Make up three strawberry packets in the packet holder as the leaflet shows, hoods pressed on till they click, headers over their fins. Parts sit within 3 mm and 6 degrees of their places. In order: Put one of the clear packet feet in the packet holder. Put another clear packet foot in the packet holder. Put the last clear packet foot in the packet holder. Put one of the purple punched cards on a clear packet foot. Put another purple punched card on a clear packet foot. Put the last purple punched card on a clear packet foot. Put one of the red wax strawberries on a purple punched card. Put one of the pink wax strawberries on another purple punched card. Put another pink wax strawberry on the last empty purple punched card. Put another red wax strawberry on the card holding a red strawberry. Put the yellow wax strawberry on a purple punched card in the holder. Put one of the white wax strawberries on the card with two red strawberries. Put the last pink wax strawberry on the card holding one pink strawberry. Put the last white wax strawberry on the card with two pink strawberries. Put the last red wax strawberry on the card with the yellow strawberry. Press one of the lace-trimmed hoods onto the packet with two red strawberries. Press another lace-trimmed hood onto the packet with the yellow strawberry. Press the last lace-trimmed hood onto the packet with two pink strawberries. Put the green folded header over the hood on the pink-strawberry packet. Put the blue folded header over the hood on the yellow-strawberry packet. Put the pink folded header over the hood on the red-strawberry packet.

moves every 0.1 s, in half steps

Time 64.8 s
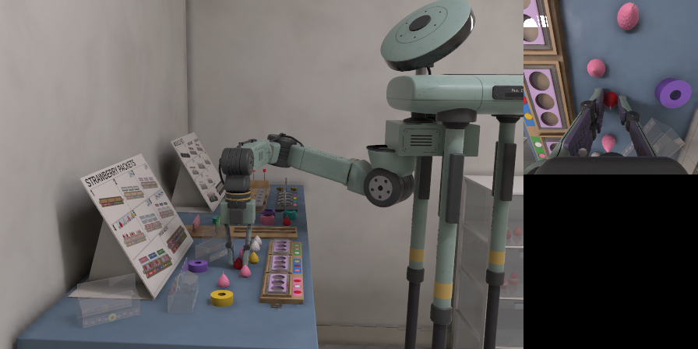C509 R485600554500600500400500508022e514542640

R505450493
R509434482
R519440464e492462469
R529458443e485466456
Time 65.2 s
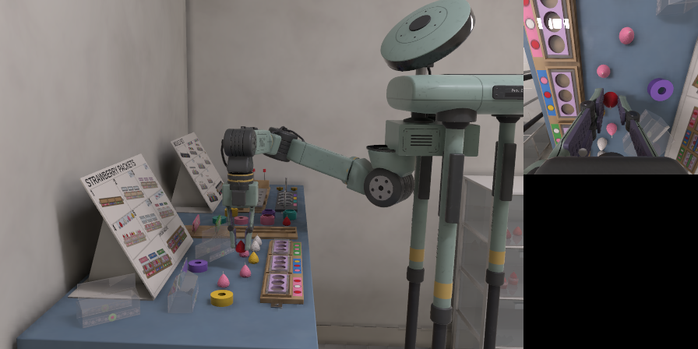C509 R486589552500600500400500508022e514536636

R538476425e476476442
R544490414e472482432
R547496409e473482424
R545496409e476484421
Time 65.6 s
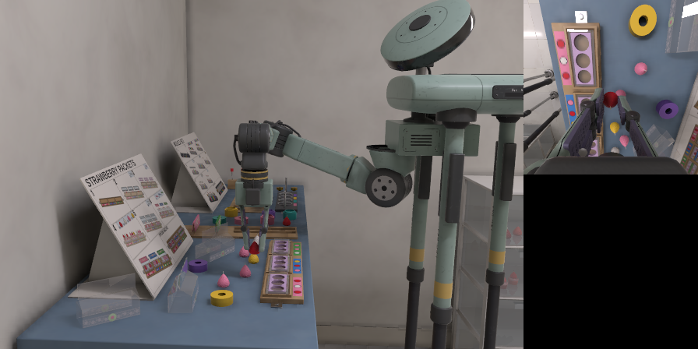C509 R495584535500600501400500508022e508531622

R545496409e480488418
R542498416e485490424
R537506429
R528518446
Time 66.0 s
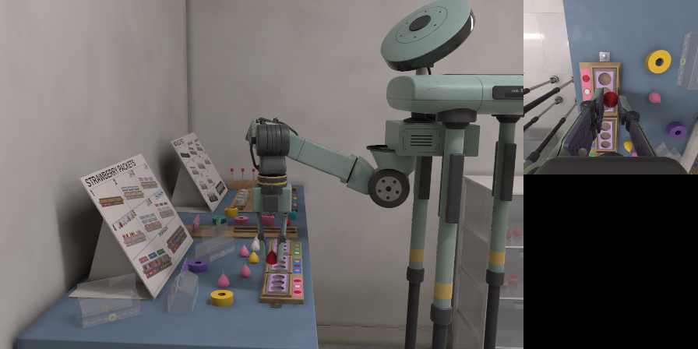C509 R505584515500600501400500508022e505529605

R516534468
R506544489
R500536500
R500524500
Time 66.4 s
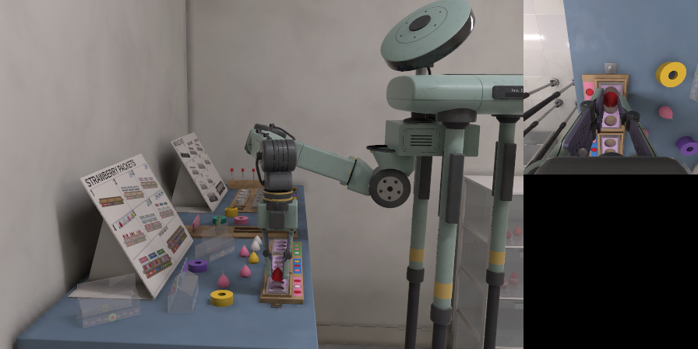C509 R508592510500600500400500508022e503533601

R500510500e500498500
hold
R500500500
hold
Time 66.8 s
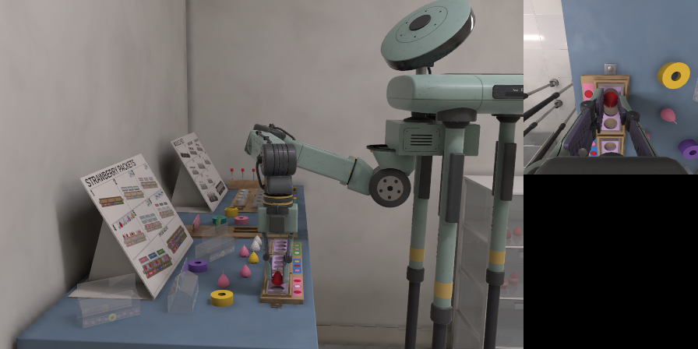C509 R508593510500600500400500508022e503533601

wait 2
R500502500
R500508500
R500512500
R500512500
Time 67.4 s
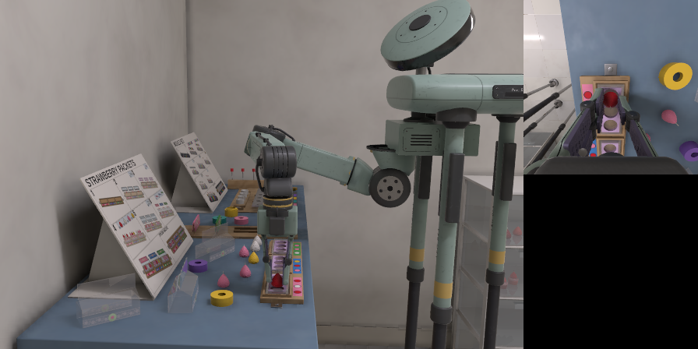C509 R508595510500600500400500508022e502533601

R500510500
R500510500
R500510500
hold
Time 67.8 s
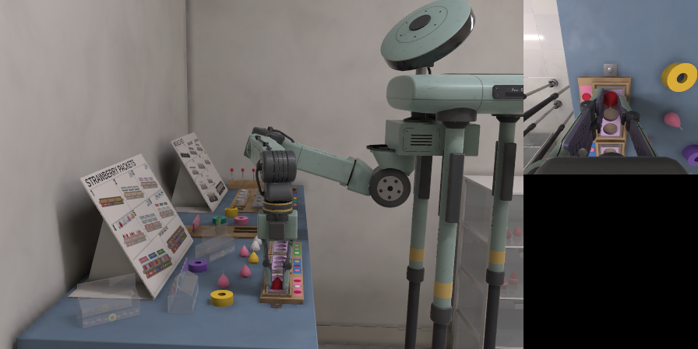C509 R508597510500600500400500508022e502535601

R500502500500500500510
hold
hold
hold
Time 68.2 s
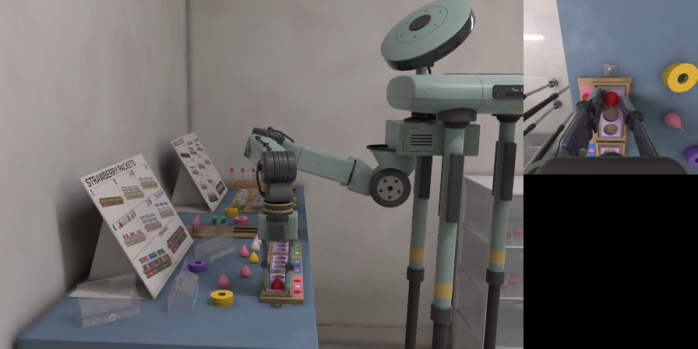C509 R508597510500600500400500508033e502535601

hold
hold
R498486500
R498472500
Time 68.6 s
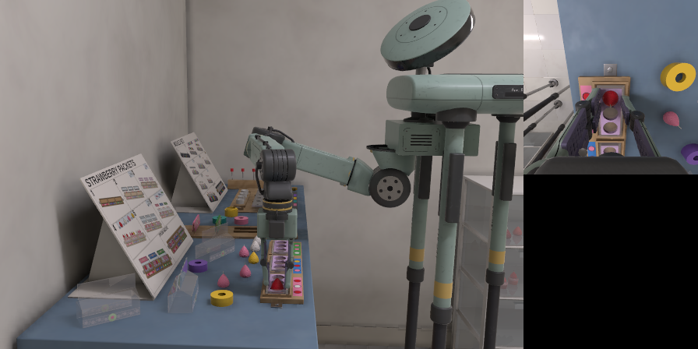C509 R507595510500600500400500508033e502535601

R498452500e508474500
R493442504500500500512e511470504
R474454513e509482513
R454474523e504496522
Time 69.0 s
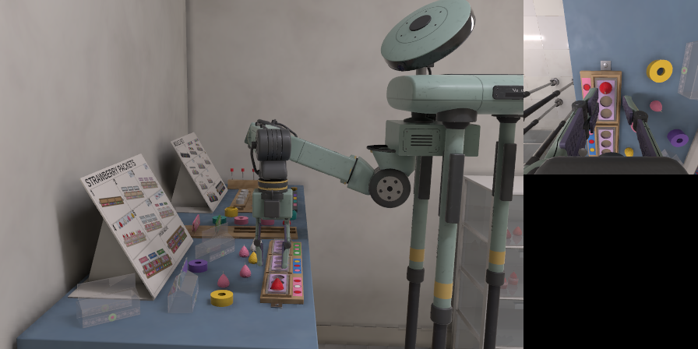C509 R503585512500600500400500508044e504530602

R431492534e502508530
R416506541e500514533
R413512544e500516531
R421512542e502514528
